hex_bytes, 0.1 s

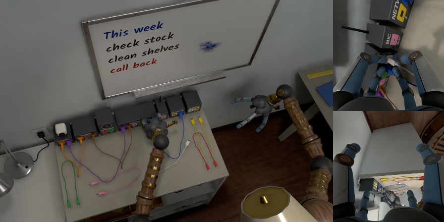R 532 1660 870, -50 86 -6, -52 -36 -77, 195, tips 0 -110 179, 109 0 179, 0 109 179, -109 0 179. L -5 1689 834, -14 68 72, 93 33 -13, 38, tips 0 31 179, 22 2 176, -1 -27 178, -30 0 179. Base. Camera 1755, 4 88 47, 100 -4 0

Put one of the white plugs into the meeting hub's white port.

8008008008008008000008008008008008008008008008008008008008228067A4800800800C488008157F88287FD8088027D58097DE80B7FD800800800
